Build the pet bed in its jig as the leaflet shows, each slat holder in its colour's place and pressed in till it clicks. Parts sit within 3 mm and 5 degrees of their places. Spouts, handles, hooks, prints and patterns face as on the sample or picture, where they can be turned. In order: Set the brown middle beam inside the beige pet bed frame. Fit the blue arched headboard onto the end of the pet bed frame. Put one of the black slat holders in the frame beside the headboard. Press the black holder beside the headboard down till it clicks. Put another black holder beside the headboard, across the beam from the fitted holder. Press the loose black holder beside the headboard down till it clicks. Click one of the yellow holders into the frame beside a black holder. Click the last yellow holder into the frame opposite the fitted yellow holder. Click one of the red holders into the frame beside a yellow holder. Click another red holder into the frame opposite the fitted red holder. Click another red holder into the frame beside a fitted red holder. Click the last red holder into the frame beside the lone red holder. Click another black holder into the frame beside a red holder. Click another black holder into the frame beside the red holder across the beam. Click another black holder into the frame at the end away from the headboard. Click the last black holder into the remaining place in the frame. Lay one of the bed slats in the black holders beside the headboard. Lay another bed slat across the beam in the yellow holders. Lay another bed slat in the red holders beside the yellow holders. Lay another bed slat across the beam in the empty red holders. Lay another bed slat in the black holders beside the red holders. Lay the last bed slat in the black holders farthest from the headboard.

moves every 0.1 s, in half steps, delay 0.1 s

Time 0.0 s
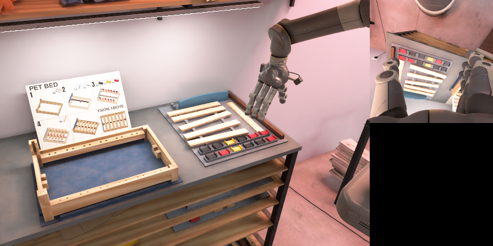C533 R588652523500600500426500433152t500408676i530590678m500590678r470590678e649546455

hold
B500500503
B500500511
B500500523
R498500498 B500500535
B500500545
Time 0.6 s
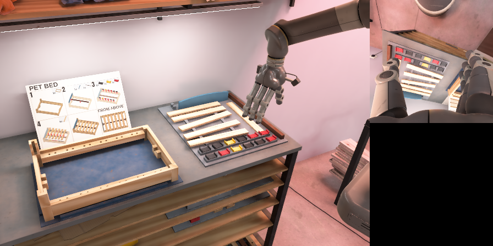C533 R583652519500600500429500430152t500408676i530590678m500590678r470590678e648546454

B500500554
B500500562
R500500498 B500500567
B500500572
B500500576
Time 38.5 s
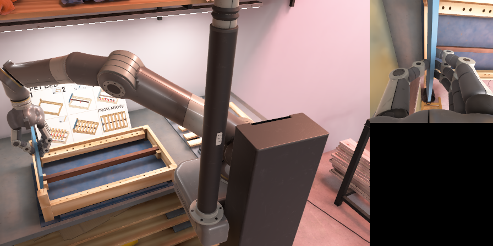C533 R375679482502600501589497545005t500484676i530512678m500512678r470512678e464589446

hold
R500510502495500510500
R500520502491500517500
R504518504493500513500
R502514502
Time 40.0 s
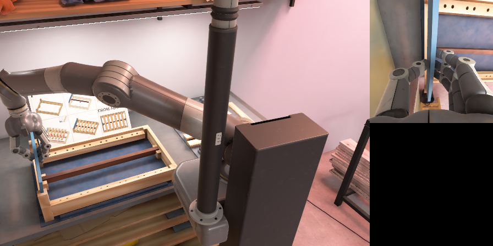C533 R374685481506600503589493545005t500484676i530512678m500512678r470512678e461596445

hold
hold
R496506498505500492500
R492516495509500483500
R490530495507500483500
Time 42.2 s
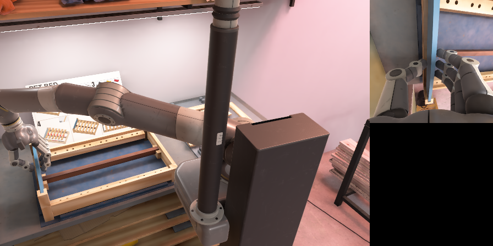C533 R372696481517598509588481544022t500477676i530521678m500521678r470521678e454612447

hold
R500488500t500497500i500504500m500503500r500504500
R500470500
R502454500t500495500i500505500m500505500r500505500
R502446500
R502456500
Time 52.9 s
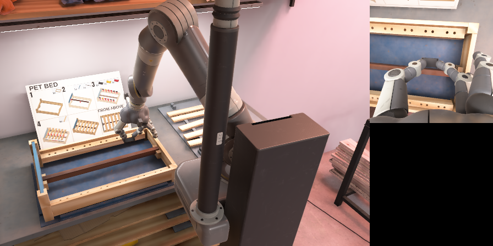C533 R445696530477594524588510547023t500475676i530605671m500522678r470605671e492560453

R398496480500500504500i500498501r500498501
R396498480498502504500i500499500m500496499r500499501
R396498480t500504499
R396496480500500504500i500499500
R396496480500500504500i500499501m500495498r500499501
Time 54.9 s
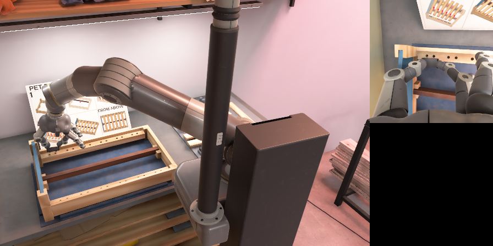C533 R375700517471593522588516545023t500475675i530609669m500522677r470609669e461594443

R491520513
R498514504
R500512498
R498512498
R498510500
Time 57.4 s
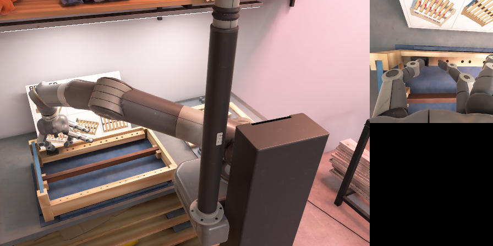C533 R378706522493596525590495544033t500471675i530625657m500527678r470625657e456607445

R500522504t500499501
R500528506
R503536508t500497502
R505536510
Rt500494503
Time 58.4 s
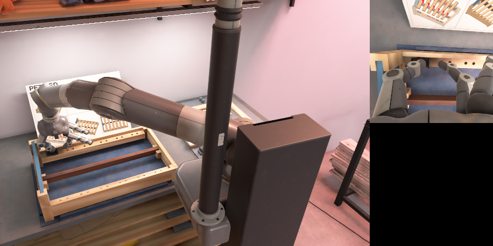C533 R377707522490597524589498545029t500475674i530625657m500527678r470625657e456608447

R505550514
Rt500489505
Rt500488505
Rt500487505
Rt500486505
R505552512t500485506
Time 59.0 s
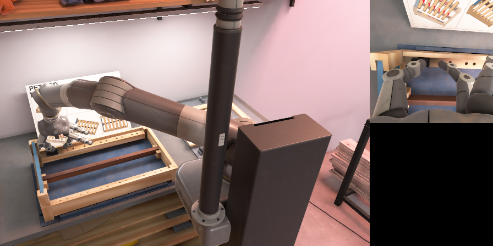C533 R377707522489597523589499545029t500474674i530625657m500527678r470625657e456607447

R505556514
R505558514t500484506
hold
Rt500483506
Rt500482506
hold
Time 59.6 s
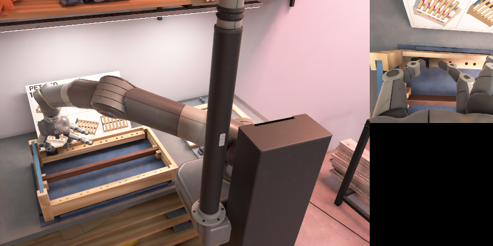C533 R377707522488597523589500546030t500474675i530625657m500527678r470625657e456607448

R503550512t500482506
R503536510t500482506
R502522506
R502506502
R500496496503506494500
R497492492500510496500t500489502
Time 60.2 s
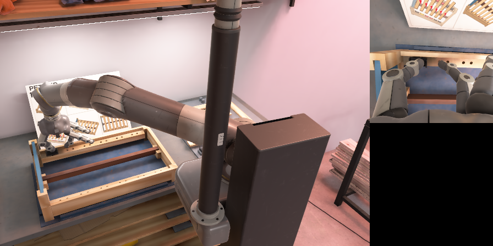C533 R379706523491597524590497544039t500465679i530625657m500527678r470625657e456606446

R501492492494518498500t500495500
R502494496488526499500t500506498
R502498498484530501500t500511497
R502500496484530501500t500511497
R502500494484530501500
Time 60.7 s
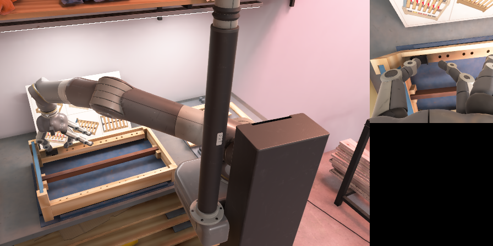C533 R378705521495598517596500527041t500463679i530625657m500527678r470625657e456608450

R502500496484530501500t500504498e498516524
R502500498482528503500
R502502500482528503500
R502500498488522501500
hold
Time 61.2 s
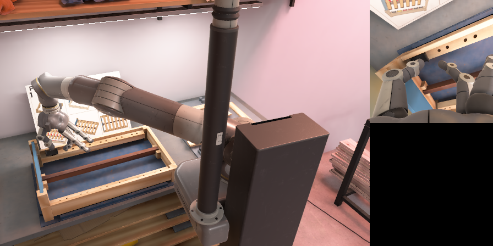C533 R379705519497600501600504496033t500470676i530625657m500527678r470625657e455612457

hold
R500500500
hold
R500506502
R500514500
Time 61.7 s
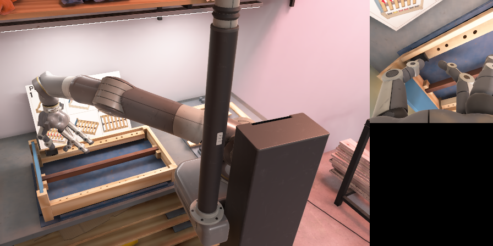C533 R379705519497600501600503494033t500471676i530625657m500527678r470625657e455612458

R500520500
R500518502
R500516502
R502522500498500500500
R504528500
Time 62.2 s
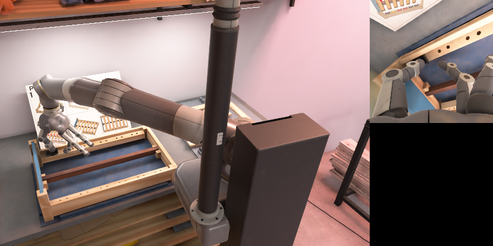C533 R378708519496600501600504495032t500471675i530625657m500527678r470625657e455614458

R504534502
R504536502t500498502
hold
R506526500t500497503
hold
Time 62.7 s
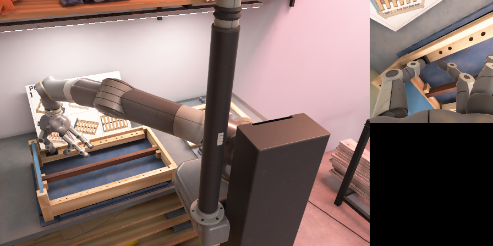C533 R378709519494600500600506495031t500473674i530625657m500527678r470625657e455614458

Rt500496503
R504518500t500496503
R504502498
R502482498t500496503
R500464498
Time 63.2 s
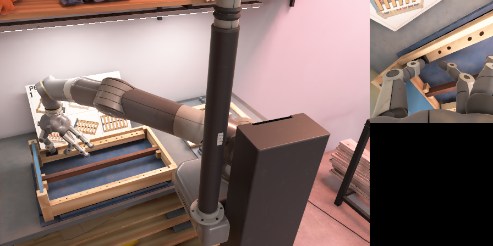C533 R379709519495600500600505494034t500470677i530625657m500527678r470625657e455613458

R510458501t500500499
R524466504500498498500t500502498
R547478508498496498500
R573488512494492500500e517448483
R595494514494490500500e521442484
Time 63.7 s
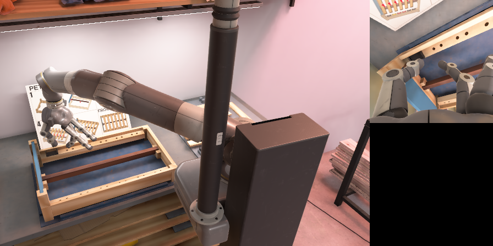C533 R386700520496600499600504497034t500470676i530625657m500527678r470625657e458602455

R604498518494490498500e528440498
R606500517494490497500e529444508
R608502517492490497500e529450512
R608500517492490497500
R608500519494490497500
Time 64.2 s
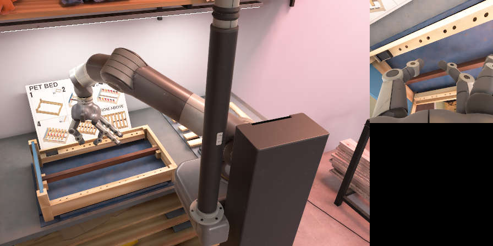C533 R415700525497600492600504506033t500470676i530625657m500527678r470625657e467587456

R606500519494490497500
R606502517494490497500
R606502517494490497500
R606502517492490497500
R608500519492490497500
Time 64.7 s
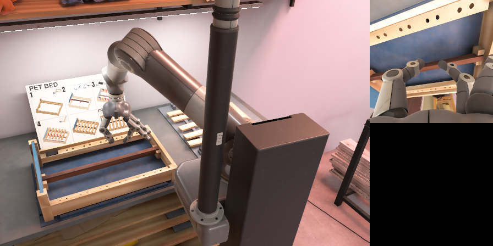C533 R445700530500599486599503516033t500470676i530625657m500527678r470625657e476577464

R608500519494490497500
R606502517494490497500
R606502517494488497500
R604502518494488497500e525490532
R606502517494490497500e523494532
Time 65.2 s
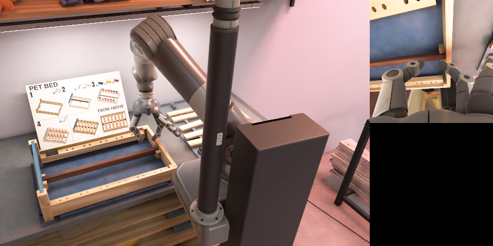C533 R471701535503598481597502525033t500470676i530625657m500527678r470625657e484572472

R606502517494490497500
R606502519494490497500
R606504519494490497500
R606504517494490495500
R606506515494490495500
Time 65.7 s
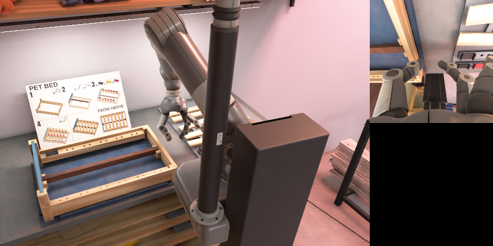C533 R504701540508596475593502536033t500470676i530625657m500527678r470625657e493570484

R606508517494490497500
R598512516496490496500
R584514515496492496500
R557520509498494496500
R531526506
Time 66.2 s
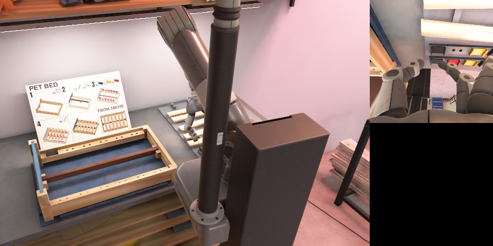C533 R528704544512595471590502543033t500470676i530625657m500527678r470625657e499572494

R512522501
R504510500
R500502500500500500500
hold
hold
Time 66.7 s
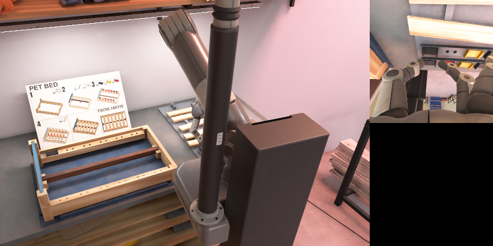C533 R533708545514595471590501545033t500470676i530625657m500527678r470625657e499575498

R498524500
R498544500
R500542500e485528517
R500526500
hold
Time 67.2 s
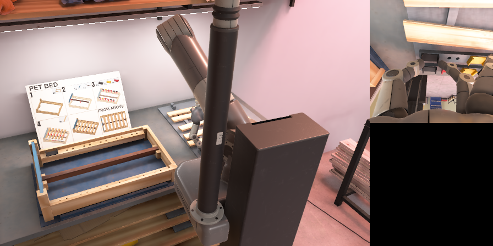C533 R533716545514594470590501544033t500471676i530625657m500527678r470625657e497580501

R500504500
hold
Rt500504500m500495500
Rm500494499
Rt500504500m500498499
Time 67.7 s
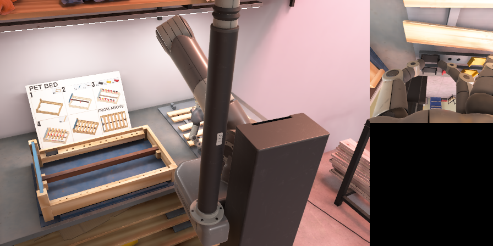C533 R532716545513595470590501544030t500472676i530625657m500525679r470625657e497580501

Rt500505500m500500499
hold
Rt500505500
Rt500505500
Rt500501500
Rt500503499i500498502m500494499r500498502
Rt500504498i500494505m500493498r500494505
Ri500493506m500493498r500492507
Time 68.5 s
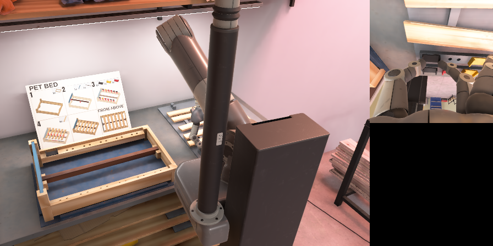C533 R532716545513595470590502544028t500474676i530622659m500525678r470623659e497580501

R502500500t500505499i500492506r500492506
R502496500i500492506r500492506
R500484500i500492506
R498474498t500502500i500493505m500498500r500494504
R487466491i500497502m500499500r500497502
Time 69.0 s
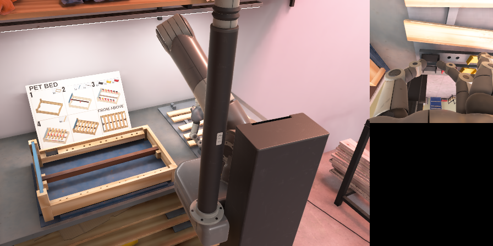C533 R532714545514595471590501544024t500476675i530612668m500523677r470613667e497579500

R474464480i500500499r500498501
R451464466498500500500i500501499
R430464454498500502500
R419466446498500502500
R417468443498500502500
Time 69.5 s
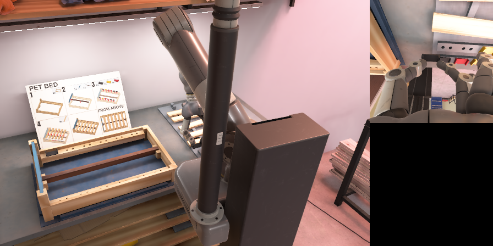C533 R517703534513595470590502545024t500477676i530610668m500523677r470610668e495569485

R417470443496500504500
R415474443m500498499
R413482443i500499501m500497499
R413490441498500502500t500502499i500497501r500498501
R413494441496500504500i500496502m500496499r500496502
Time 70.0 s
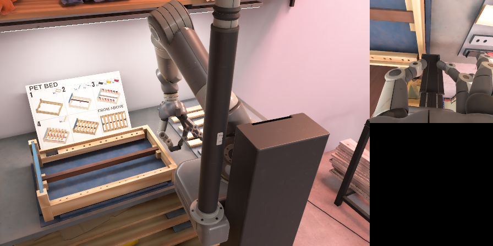C533 R496697520511595469589504545023t500477676i530610668m500523677r470609668e494563472

R413496441496500504500i500496502r500496503e487496459
R411498441498500504500m500497499e484500457
R411498439498500504500i500499501r500499500e487500461
R413498439498500504500t500501500i500502499m500498500r500501499e487502465
R413498441498500504500i500503498r500503498e485504467
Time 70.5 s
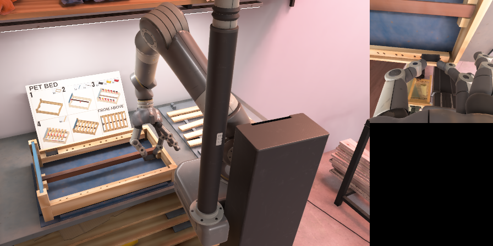C533 R469696501508594468589508545024t500477675i530606670m500523677r470605671e490562458

R413498441498500504500i500503498r500504498e485506469
R411498441496500504500r500503498e483508469
R413496441i500502499
R413496441498500504500t500502499i500501500m500498499
R413498439498500504500i500498501m500497499r500499501
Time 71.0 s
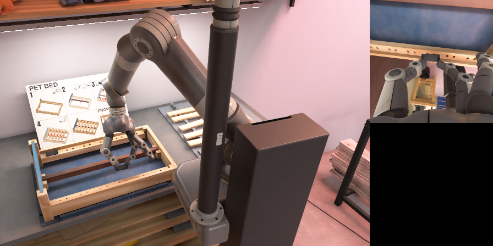C533 R444695484506594466589511545023t500476676i530610668m500523678r470609668e485565449

R413498441498500504500t500503499i500496502m500496499r500497502
R411496441498500504500i500495503r500495503
R413498441498502504500t500502499m500497499
R413498439498502506500i500499501m500498499r500499501
R415500441i500501500m500497499r500501500
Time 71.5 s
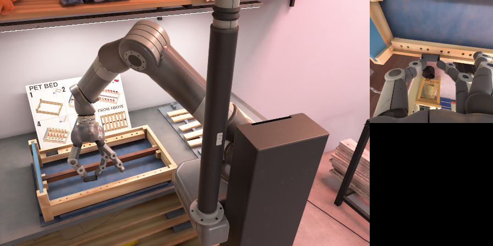C533 R420695467503594465589514544023t500477675i530605671m500523678r470605671e479570442

R424504448498500504500r500500499e472530476
R438510459t500503499i500499500m500496498r500499500
R462518477i500499500r500498501
R483524489i500498501m500496499
R496516498i500498501r500498501
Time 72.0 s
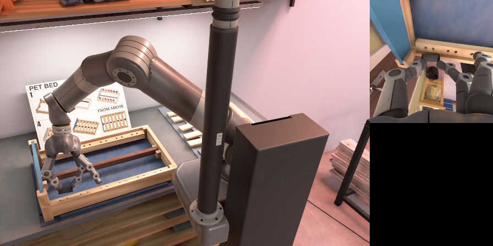C533 R405699457502593464588515544024t500477675i530605671m500523677r470604672e472578438

Rt500501500i500500499m500498500r500501500
Ri500503498r500503498
R500500500500500502500i500505497r500505497
R500500500i500505498
Ri500503498r500503498
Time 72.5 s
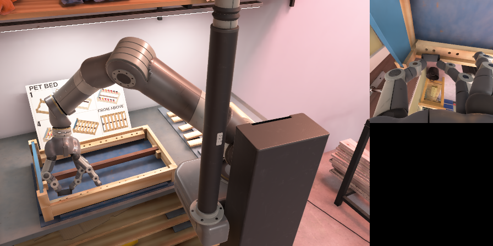C533 R405699457501593464588516544024t500476676i530607670m500523678r470607670e472578438

Ri500502499r500502499
hold
R498506500
R494516498
R494520498
R496518498
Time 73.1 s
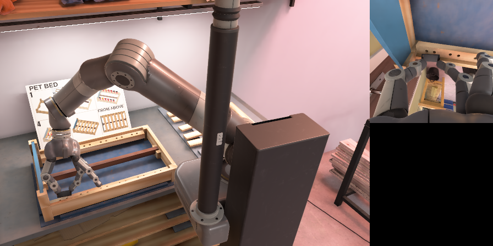C533 R404702457501593464588516544024t500476676i530610668m500523678r470610668e471579438

R498516500
R500514500
R500512500
R500510500
R500510498
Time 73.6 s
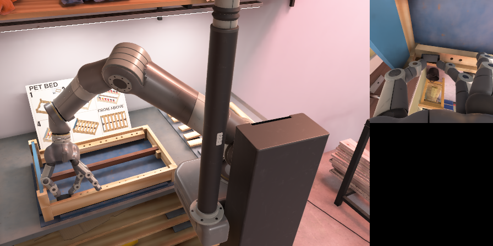C533 R404706457501593464588516544023t500476676i530610668m500523677r470610668e469582438

R502512498
R502514498t500502499
R502512498i500498501m500498499r500499501
Rt500503499i500497502m500497499r500497502
Ri500495503
